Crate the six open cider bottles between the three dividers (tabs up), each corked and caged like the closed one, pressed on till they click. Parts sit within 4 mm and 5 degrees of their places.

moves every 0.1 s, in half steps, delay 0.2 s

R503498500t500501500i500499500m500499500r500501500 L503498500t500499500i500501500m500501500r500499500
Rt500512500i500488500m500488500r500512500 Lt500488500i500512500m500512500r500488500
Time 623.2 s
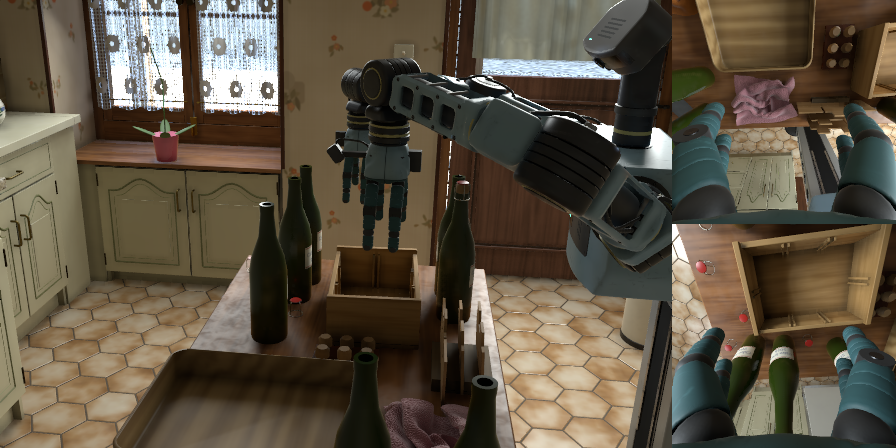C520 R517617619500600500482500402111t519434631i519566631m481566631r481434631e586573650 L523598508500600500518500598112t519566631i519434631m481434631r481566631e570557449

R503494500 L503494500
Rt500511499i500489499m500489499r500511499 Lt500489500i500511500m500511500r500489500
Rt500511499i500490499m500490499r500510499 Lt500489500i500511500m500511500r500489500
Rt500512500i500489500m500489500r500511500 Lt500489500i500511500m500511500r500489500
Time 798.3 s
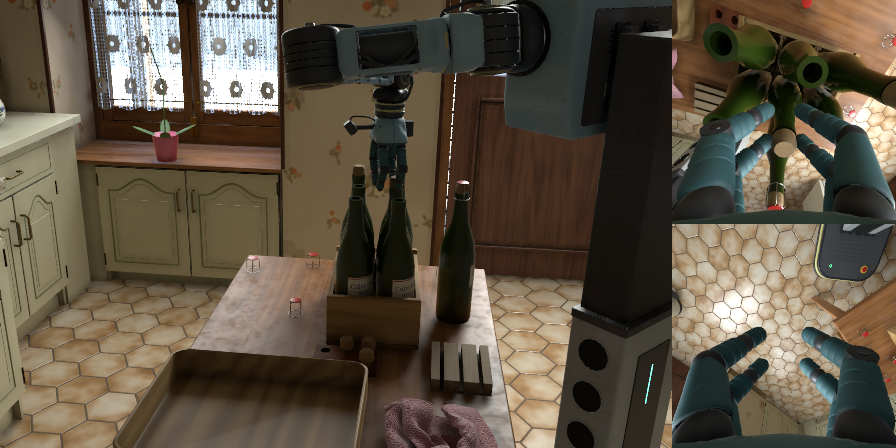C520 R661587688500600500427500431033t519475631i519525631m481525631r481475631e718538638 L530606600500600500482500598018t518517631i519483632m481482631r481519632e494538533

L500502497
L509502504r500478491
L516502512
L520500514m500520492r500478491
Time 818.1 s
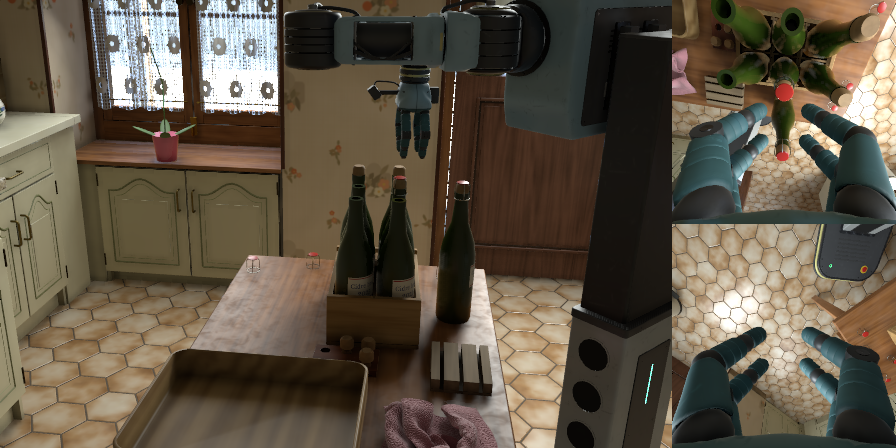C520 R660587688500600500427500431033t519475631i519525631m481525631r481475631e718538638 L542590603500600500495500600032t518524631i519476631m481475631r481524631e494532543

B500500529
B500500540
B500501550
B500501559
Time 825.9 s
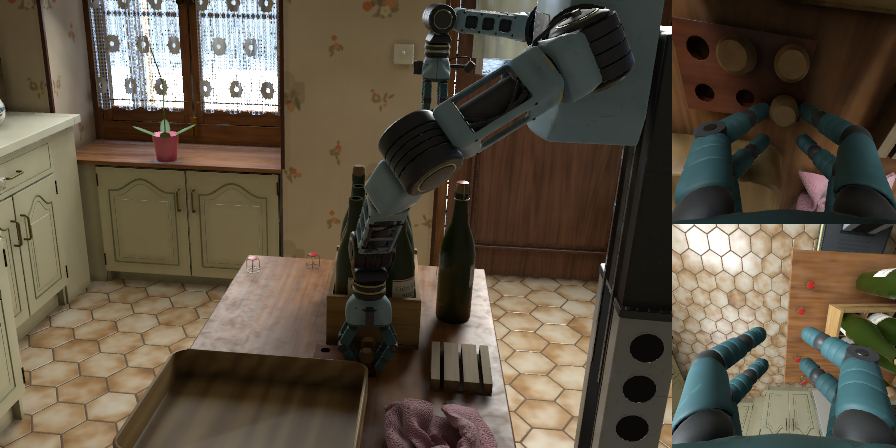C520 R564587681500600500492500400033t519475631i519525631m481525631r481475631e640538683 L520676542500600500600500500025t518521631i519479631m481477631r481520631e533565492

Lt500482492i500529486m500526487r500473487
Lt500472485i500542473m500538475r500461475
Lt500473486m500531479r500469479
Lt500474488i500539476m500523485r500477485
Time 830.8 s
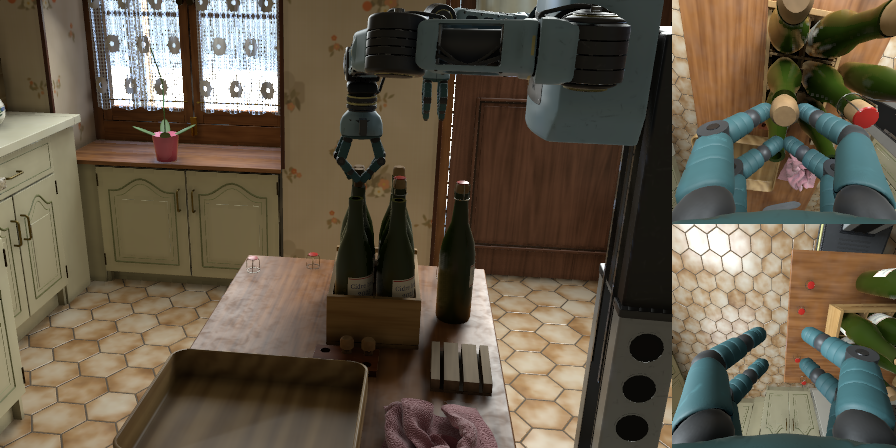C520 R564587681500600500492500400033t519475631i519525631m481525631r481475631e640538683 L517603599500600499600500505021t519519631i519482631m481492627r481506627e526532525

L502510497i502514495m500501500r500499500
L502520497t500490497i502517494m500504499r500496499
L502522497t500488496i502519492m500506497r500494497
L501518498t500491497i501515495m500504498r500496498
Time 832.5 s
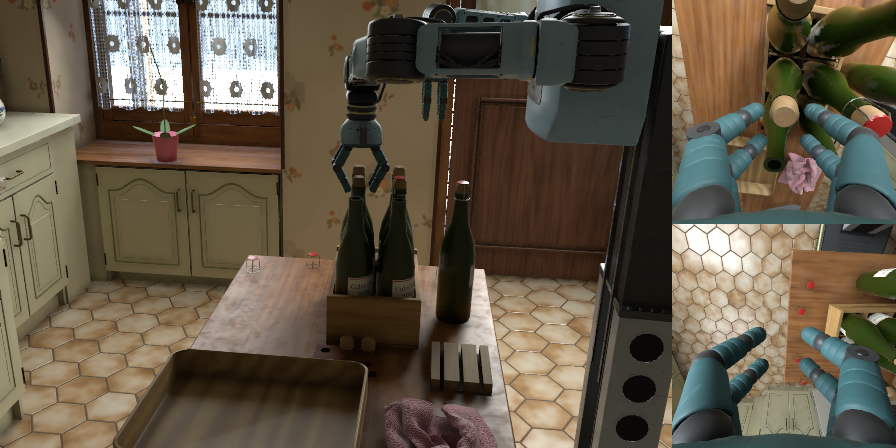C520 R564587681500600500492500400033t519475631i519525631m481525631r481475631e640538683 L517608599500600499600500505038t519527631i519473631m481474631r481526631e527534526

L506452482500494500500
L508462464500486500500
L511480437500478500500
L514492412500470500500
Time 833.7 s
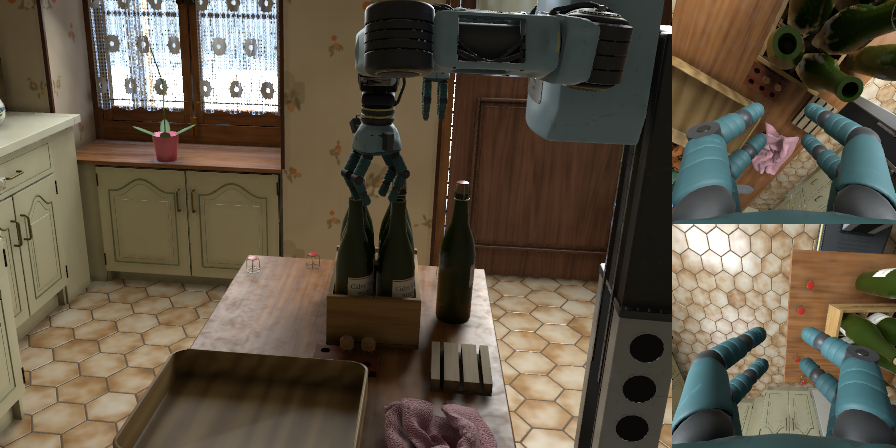C520 R564587681500600500492500400033t519475631i519525631m481525631r481475631e640538683 L523604564500600500589500546038t519527631i519473631m481473631r481527631e525527490

L506606475500478500500
L503618490
L502624497
L504626498
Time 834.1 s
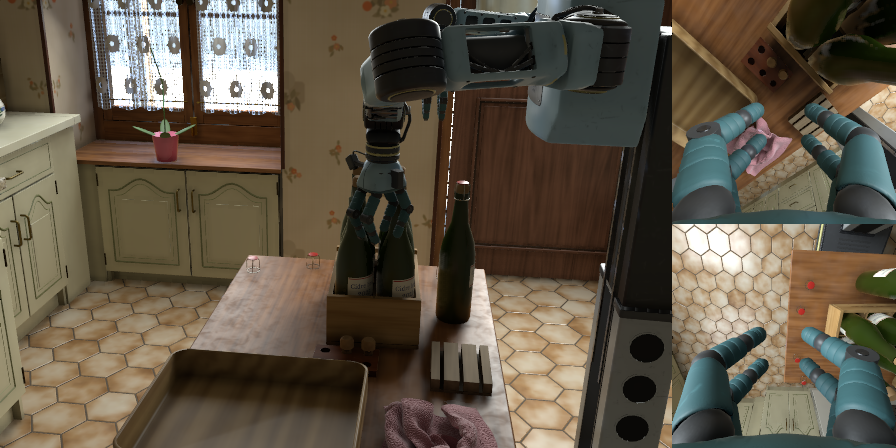C520 R564587681500600500492500400033t519475631i519525631m481525631r481475631e640539683 L524619554500600500578500563038t519527631i519473631m481473631r481527631e526534483

L502626497
L502624497
L501620498
L503610500
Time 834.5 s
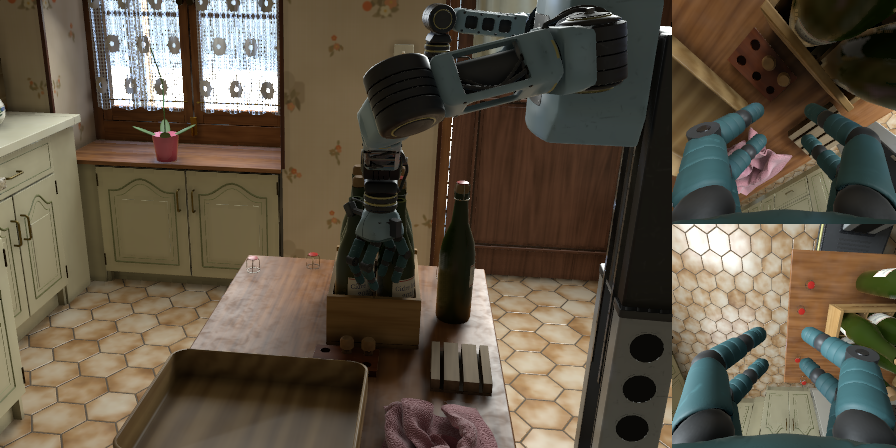C520 R564587681500600500492500400033t519475631i519525631m481525631r481475631e640539683 L524642554501600499577500564038t519527631i519473631m481473631r481527631e526546489

L503590500e515548538
L503566500e515536528
L501538498e508520516
hold
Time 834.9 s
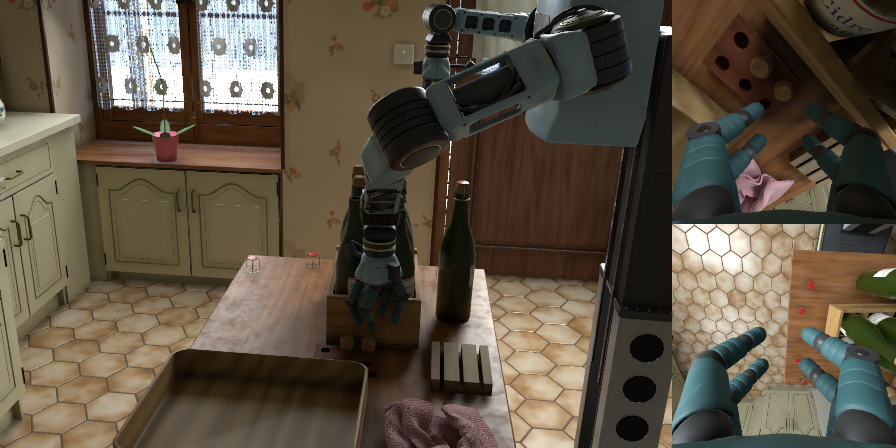C520 R564587681500600500492500400033t519475631i519525631m481525631r481475631e640538683 L524662554501600500577500564038t519527631i519473631m481473631r481527631e529558495

hold
hold
hold
hold
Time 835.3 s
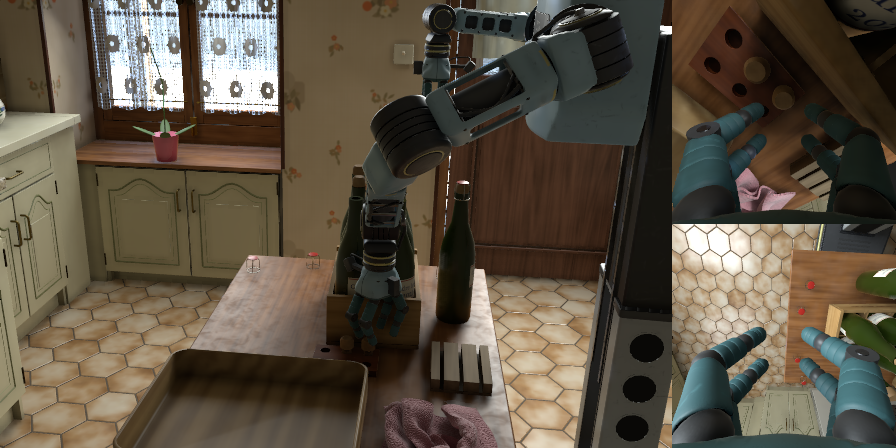C520 R564587681500600500492500400033t519475631i519525631m481525631r481475631e640538683 L524667553500600500577500564038t519527631i519473631m481473631r481527631e530560497

hold
L500498500
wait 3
L501516498
L502534497
L502542497
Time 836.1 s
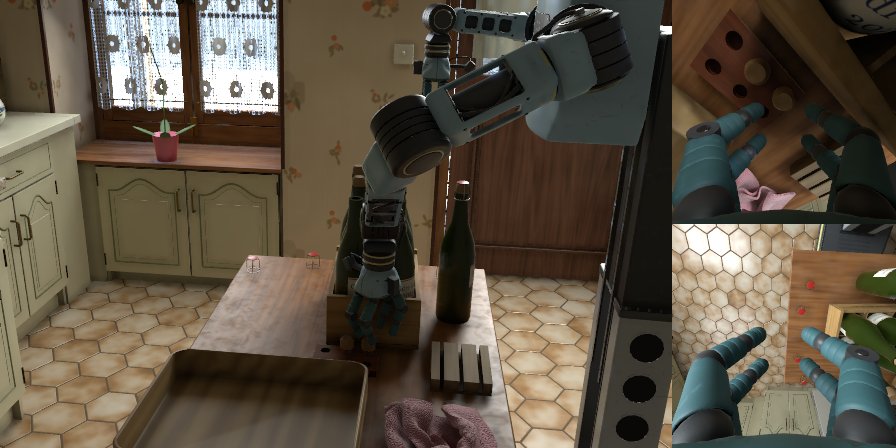C520 R564587681500600500492500400033t519475631i519525631m481525631r481475631e640538683 L524667554500600500577500564038t519527631i519473631m481473631r481527631e530560497

L500536497
L501528498
L501520498
hold
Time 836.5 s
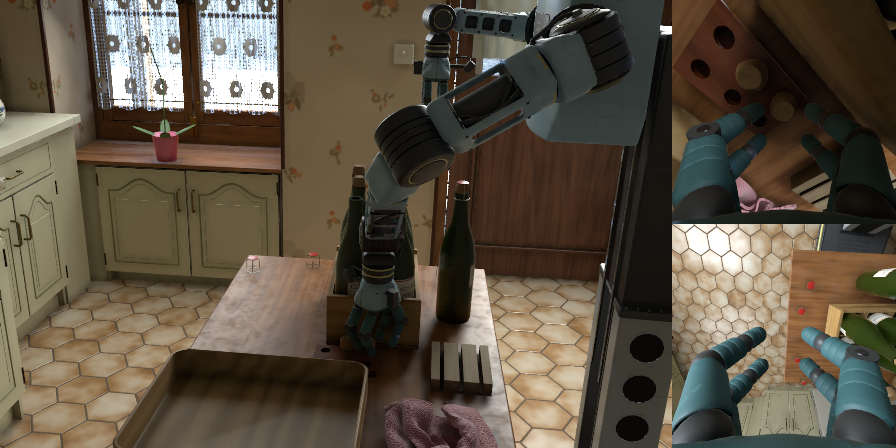C520 R564587681500600500492500400033t519475631i519525631m481525631r481475631e640538683 L524674554500600500577500564038t519527631i519473631m481473631r481527631e532564500

hold
hold
Lt500495500i500505500m500505500r500495500
Lt500490500
Lt500493500i500505500m500505500r500495500
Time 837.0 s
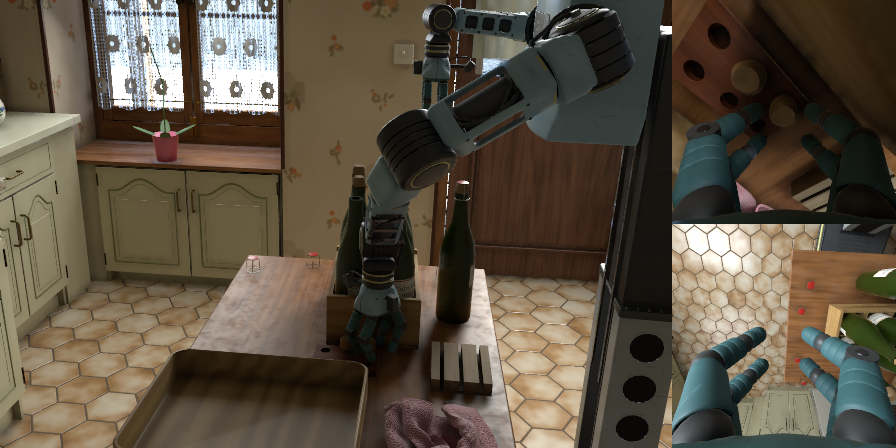C520 R564587681500600500492500400033t519475631i519525631m481525631r481475631e640538683 L524676554500600500577500564038t519527631i519473631m481473631r481527631e533566501

Lt500496500i500505500m500505500r500495500
Lt500497500i500505500m500505500r500495500
Lt500494498i500509497m500509497r500491497
Lt500482492i500528487m500526487r500474487
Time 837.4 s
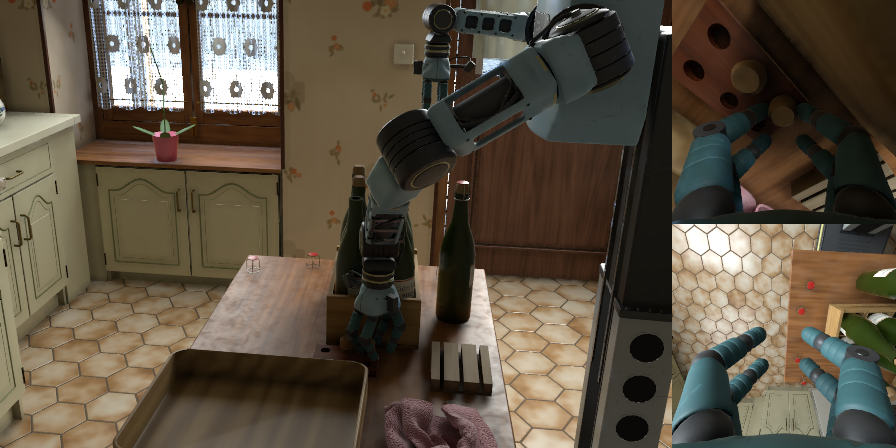C520 R564587681500600500492500400033t519475631i519525631m481525631r481475631e640538683 L524676554500600500577500564025t519519631i519479631m481480631r481520631e533566501

Lt500473485i500541474m500537476r500463476
Lt500476488i500537479m500526484r500474484
Lt500480491i500533482m500516491r500484491
Lt500482493i500531485m500514493r500486493
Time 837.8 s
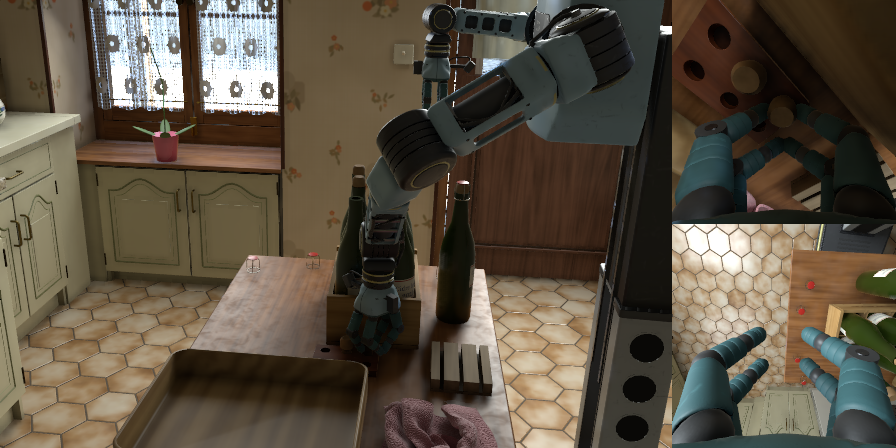C520 R564587681500600500492500400033t519475631i519525631m481525631r481475631e640538683 L524676554500600500577500564019t519516629i519481631m481495625r481505625e533566501

Lt500484494i500529486m500512494r500488494
Lt500485494i500527487m500511494r500489494
Lt500486494i500525488m500509495r500491495
L502496497t500487495i500523490m500507496r500493496
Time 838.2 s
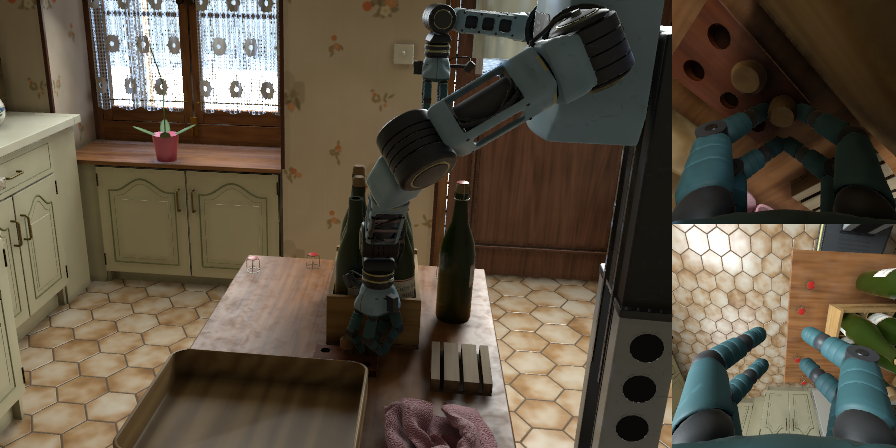C520 R564587681500600500492500400033t519475631i519525631m481525631r481475631e640538683 L524676554500600500577500564020t519517630i519481631m481495626r481506626e533566501

L502476497i500522490m500507497r500493497
L501452498m500506497r500494497
L500420497t500488496i500522491
L501398498
L501382498
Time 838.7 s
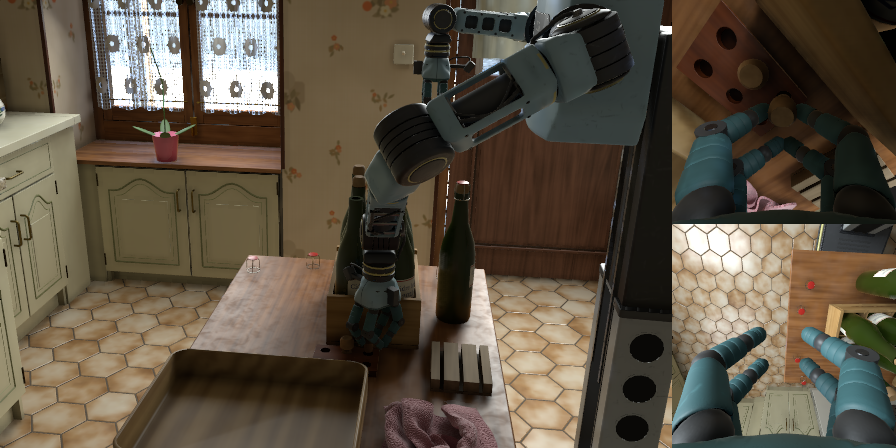C520 R564587681500600500492500400033t519475631i519525631m481525631r481475631e640538683 L524670554500600500577500564020t519517630i519480631m481494626r481506626e531564499

L501374498i500521491m500506497r500494497
L501372498t500488496m500505498r500495498
L500370500t500489496i500520492e488426469
L502372501e491428474
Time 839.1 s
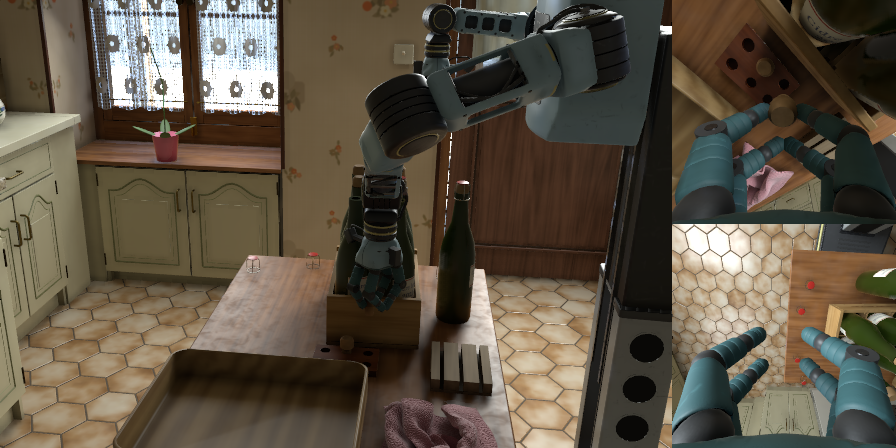C520 R564587681500600500492500400033t519475631i519525631m481525631r481475631e640538683 L524649554499600501577500564020t519517630i519481631m481494626r481506626e527552492

L499372504e494428481
L499372512
L496374519500498497500i500519492m500504498r500496498
L494380530
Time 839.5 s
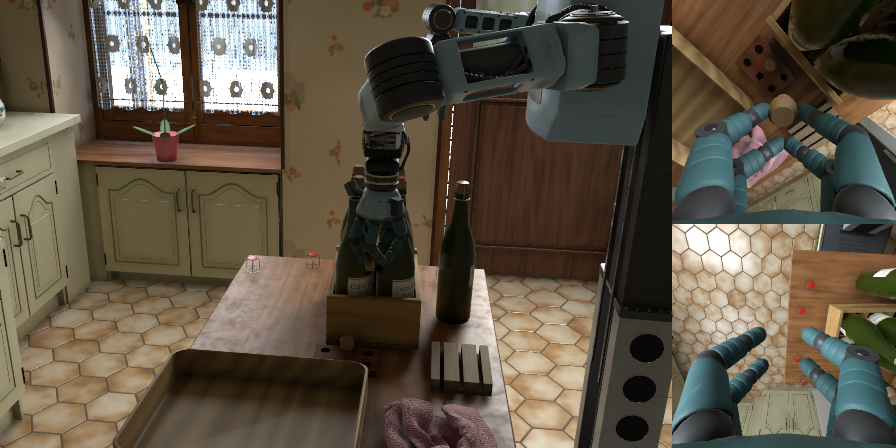C520 R564587681500600500492500400033t519475631i519525631m481525631r481475631e640538683 L524624555499600501577500564021t519517630i519481631m481494626r481506626e526536485

L490388542
L487408557
L483430572
L480454579
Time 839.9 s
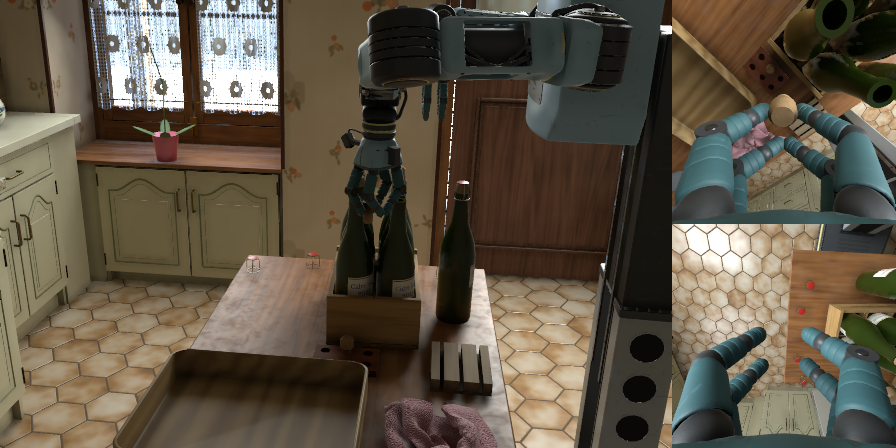C520 R564587681500600500492500400033t519475631i519525631m481525631r481475631e640538683 L522605561500600501576500565021t519517630i519481631m481494626r481506626e525529486

L482472580
L486496564
L491512540
L496514519
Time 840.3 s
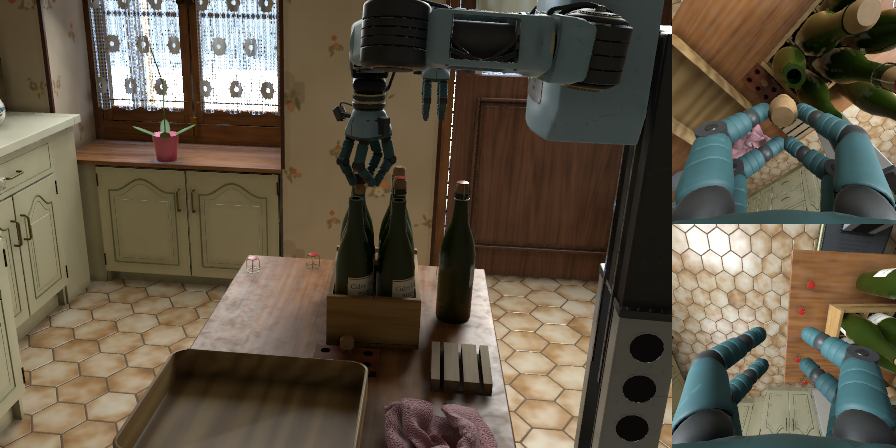C520 R564587681500600500492500400033t519475631i519525631m481525631r481475631e640538683 L519598575501600500576500565021t519517630i519481631m481494626r481506626e523526498

L499508504
hold
hold
hold
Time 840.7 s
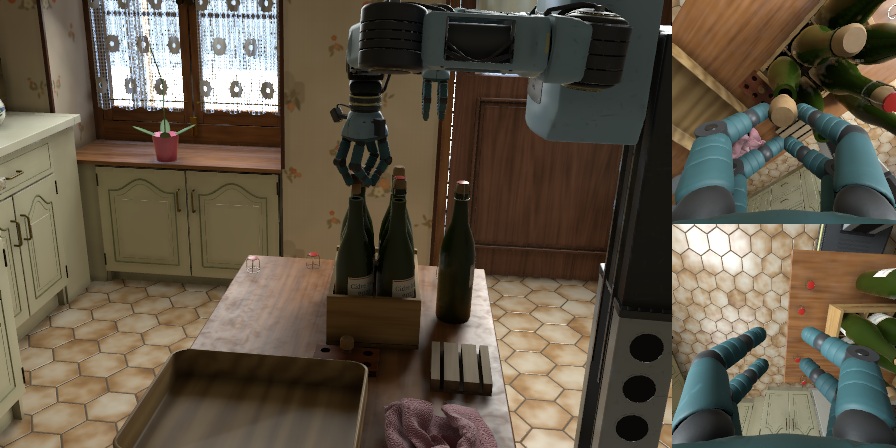C520 R564587681500600500492500400033t519475631i519525631m481525631r481475631e640538683 L517600579501600500576500565021t519517630i519481631m481494626r481506626e523528504

L502506501498500503500
L504514505495500504500
L504518505
L502518501
L501512498
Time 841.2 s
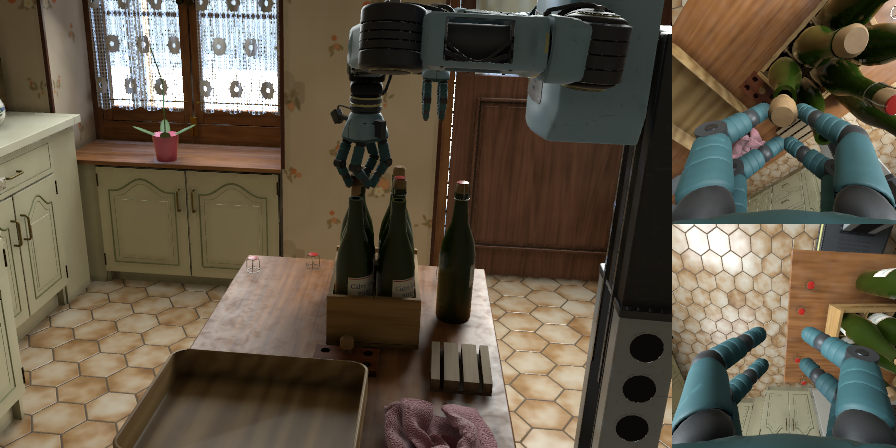C520 R564587681500600500492500400033t519475631i519525631m481525631r481475631e640538683 L518601580499600499576501565021t519517630i519481631m481494626r481506626e523528506

hold
hold
hold
hold
